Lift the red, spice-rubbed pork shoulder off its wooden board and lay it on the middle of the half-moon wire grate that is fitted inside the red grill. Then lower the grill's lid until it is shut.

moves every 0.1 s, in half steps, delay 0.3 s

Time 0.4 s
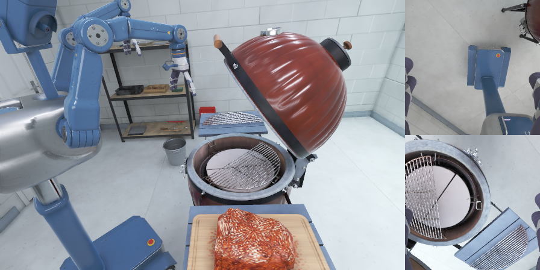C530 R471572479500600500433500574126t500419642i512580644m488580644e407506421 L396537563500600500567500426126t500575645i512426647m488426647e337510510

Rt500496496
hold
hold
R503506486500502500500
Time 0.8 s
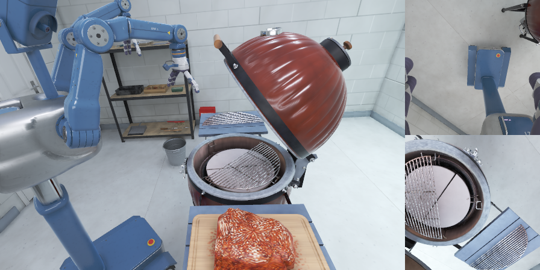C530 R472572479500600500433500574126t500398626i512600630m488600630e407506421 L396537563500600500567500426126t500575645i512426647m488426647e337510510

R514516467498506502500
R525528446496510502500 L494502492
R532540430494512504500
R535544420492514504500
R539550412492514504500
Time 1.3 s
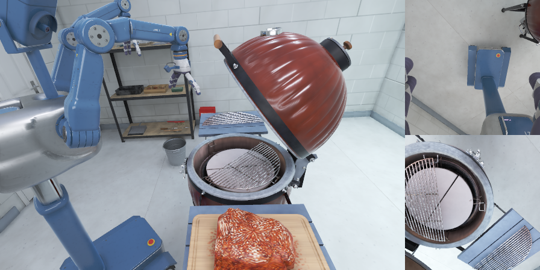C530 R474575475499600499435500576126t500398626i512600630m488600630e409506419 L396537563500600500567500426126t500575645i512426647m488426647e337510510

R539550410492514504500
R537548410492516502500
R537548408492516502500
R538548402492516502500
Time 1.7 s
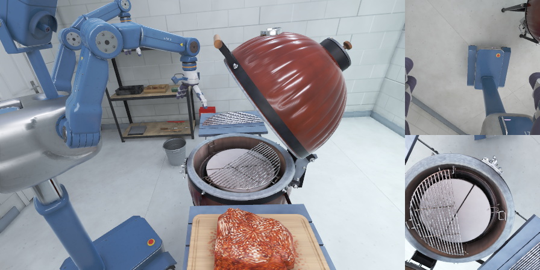C530 R482585459495600495442501582126t500398626i512600630m488600630e419508409 L396537563500600500567500426126t500575645i512426647m488426647e337510510

R538546400494518502500
R538544400494518502500
R538540400492518502500
R538538398492518502500
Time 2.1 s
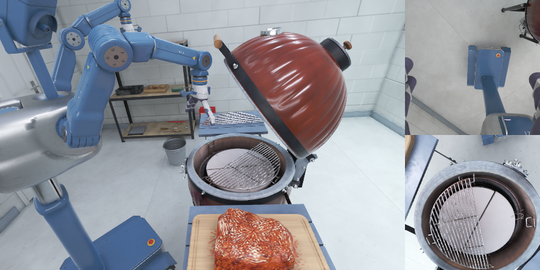C530 R490595441491599492452503588126t500398626i512600630m488600630e430514394 L396537563500600500567500426126t500575645i512426647m488426647e337510510

R538534396494518502500
R536532394494518504500
R536528394494518504500
R536526392496518502500
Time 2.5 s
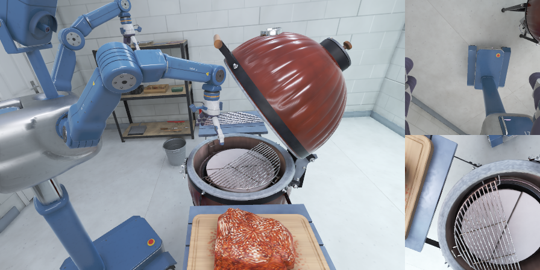C530 R499605421488599490463505593126t500398626i512600630m488600630e438525379 L396537563500600500567500426126t500575645i512426647m488426647e337510510

R532524392496518500500
R530522390496518500500
R527522386498518500500
R524520388498518500500
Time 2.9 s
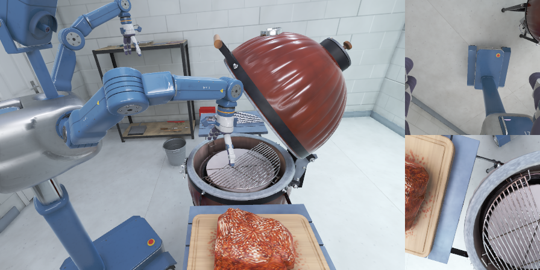C530 R508611401484598490474506597126t500398626i512600630m488600630e444537366 L396537563500600500567500426126t500575645i512426647m488426647e337510510

R520520389500518498500
R516522389500518496500
R512524391500518494500
R506524399500516494500
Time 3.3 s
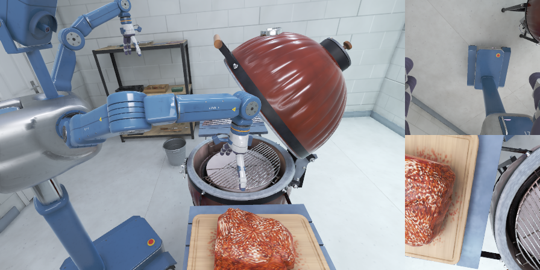C530 R516617380482598492487506599126t500398626i512600630m488600630e446549359 L396537563500600500567500426126t500575645i512426647m488426647e337510510

R501524414502514494500
R498526426502512494500
R492524438500510494500
R489520453500508494500
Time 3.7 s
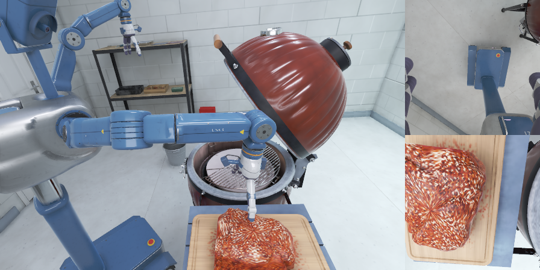C530 R521624360484599496499504600126t500398626i512600630m488600630e446558354 L396537563500600500567500426126t500575645i512426647m488426647e337510510

R486512469500506496500
R483502485
hold
hold
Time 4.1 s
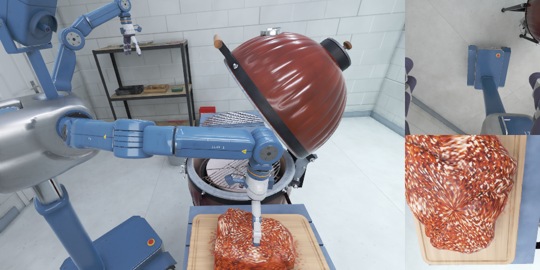C530 R523630349487599498506502600126t500398626i512600630m488600630e447563353 L396537563500600500567500426126t500575645i512426647m488426647e337510510

hold
hold
hold
R478492495
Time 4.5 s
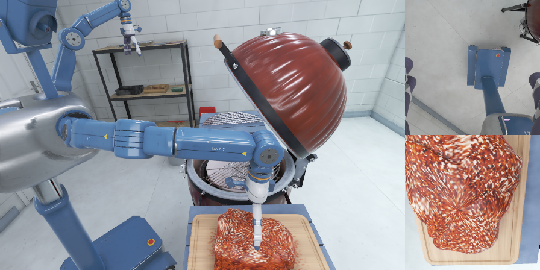C530 R524630348488599498506503600126t500398626i512600630m488600630e448563353 L396537563500600500567500426126t500575645i512426647m488426647e337510510

hold
hold
hold
R479520485502504498500
R478544473504506498500
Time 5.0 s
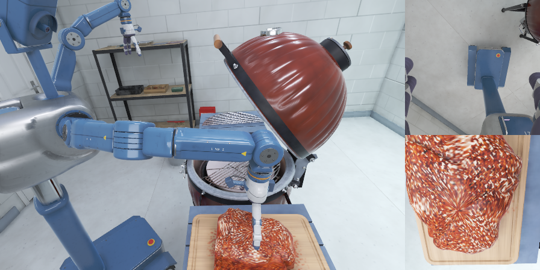C530 R524630348488599498506503600126t500398626i512600630m488600630e447563352 L396537563500600500567500426126t500575645i512426647m488426647e337510510

R478560469504508496500
R481566475502508496500
R481560485502506496500
R482550495500504494500
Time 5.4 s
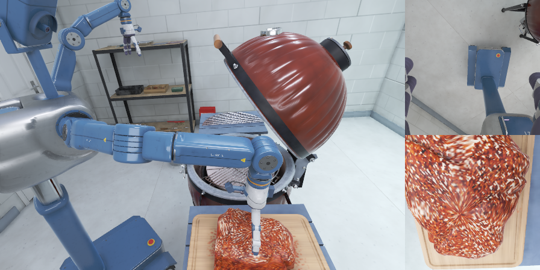C530 R523635346488599500508501600126t500398626i512600630m488600630e447566352 L396537563500600500567500426126t500575645i512426647m488426647e337510510

R482536501
R480526501500502496500
R482510499
Ri500503498
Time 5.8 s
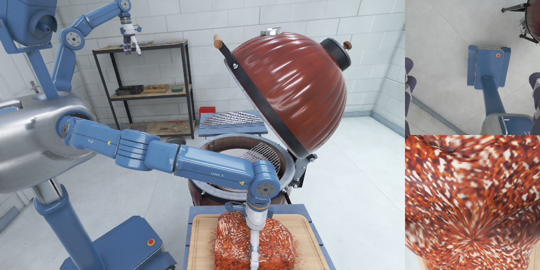C530 R523649343491600501513500599126t500398626i512600630m488600630e448571352 L397537563500600500567500426126t500575645i512426647m488426647e337510510

hold
Ri500503498m500503498
Rt500506506i500493504m500493504
R478498503t500512511i500486510m500487509
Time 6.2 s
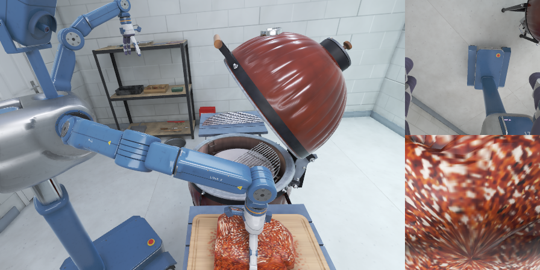C530 R523653343492600501514500599126t500398625i512601629m488600630e448572352 L396537563500600500567500426126t500575645i512426647m488426647e337510510

R478498507i500487508m500487508
R477500509500500502500t500499499i500487509m500488508
R477502513i500488508
R475502519500498504500i500489508m500489507
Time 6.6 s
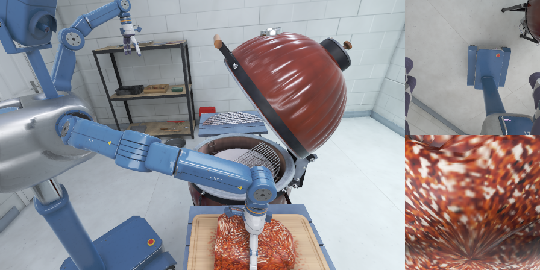C530 R523653343493600500514501599126t500399627i512598631m488596633e448572352 L396537563500600500567500426126t500575645i512426647m488426647e337510510

R473500522i500489507m500485509
R471500526498498502500i500484509m500486508
R470500530498498502500i500484508m500486507
R468500538496498504500i500486506m500486505
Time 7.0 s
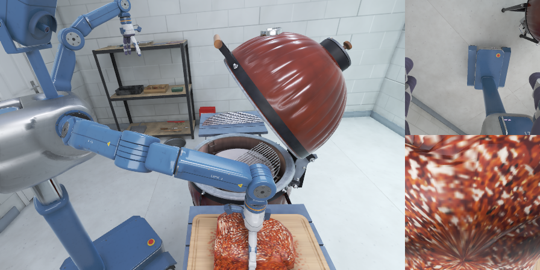C530 R523653345491600500513501599126t500396624i512590637m488588638e448571352 L396537563500600500567500426126t500575645i512426647m488426647e337510510

R468500544496498504500t500503502i500487504m500488503
R469498548494498502500t500507505i500497501m500498501
R469496552494498500500t500520514i500486506m500486506
R469494554496498498500t500530518i500475508m500475508
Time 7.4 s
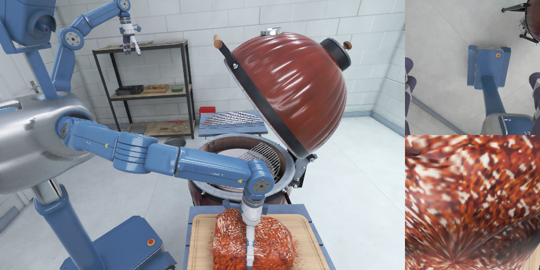C530 R521653349489599498512503599126t500395624i512578644m488577644e447571351 L396537562500600500567500426126t500575645i512426647m488426647e337510510

R469492556494496498500t500533519i500471508m500471508
R467494558494496498500m500476505
R465496558494498498500m500480503
R463496558494498498500i500484503
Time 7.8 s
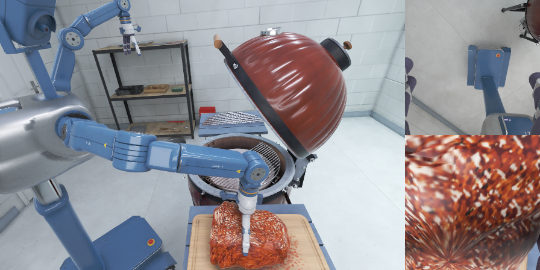C530 R520652358489599494511507599126t500397625i512570647m488569648e447570350 L396537562500600500567500426126t500575645i512426647m488426647e338510510

R461496554494498498500
R462496544
R466498530496498500500
R471498516
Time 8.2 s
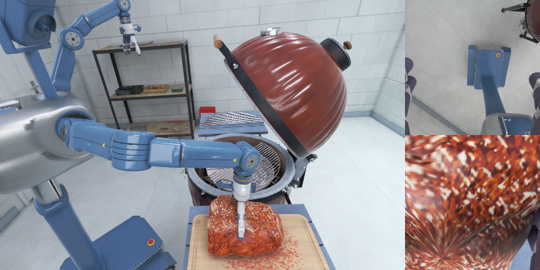C530 R518652368490599490508511599126t500397625i512561650m488560650e446568350 L396537562500600500567500426126t500575645i512426647m488426647e338510510

Rt500531517
hold
Rt500531516
Rt500529516m500485503
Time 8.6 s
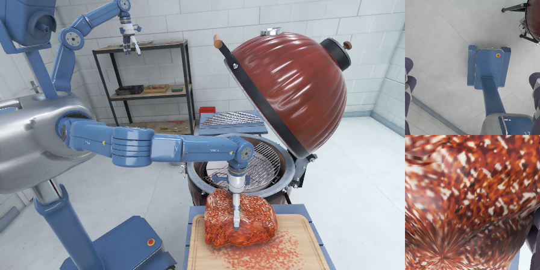C530 R516651375491599488507513599126t500399628i512561650m488560650e447566351 L396537562500600500567500426126t500575645i512426647m488426647e338510510

R482492495496498500500t500522513i500498500m500498500
R484486495494496498500t500511507i500520492m500520492
R488480495490494497500t500504502i500531484m500531484
R490474495486492497500t500503502i500528484m500529483
R490468495484490497500t500503502i500521486m500521486
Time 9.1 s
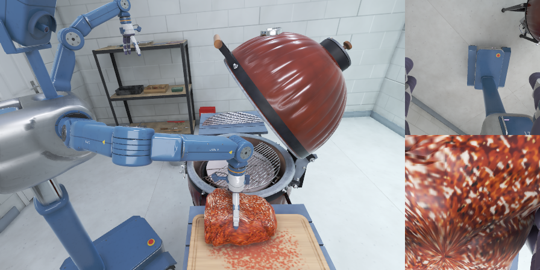C530 R516651375491599487507513599126t500400628i512563650m488563650e447566351 L396537562500600500567500426126t500575645i512426647m488426647e337510510

R490470493482490497500i500508494m500508494
R487478491478490497500t500505503i500501499m500501499
R485488491478488497500t500501500i500498501
R483494491480488499500
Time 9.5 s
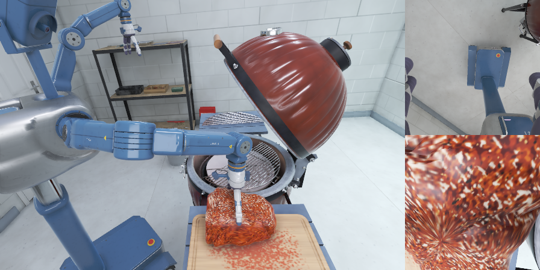C530 R517649375494598479502521598126t500400628i512596633m488596633e447563353 L397537563500600500567500426126t500575645i512426647m488426647e338510510

R484498493484492499500
R486496493490496501500t500499500
R487494489496498500500
hold
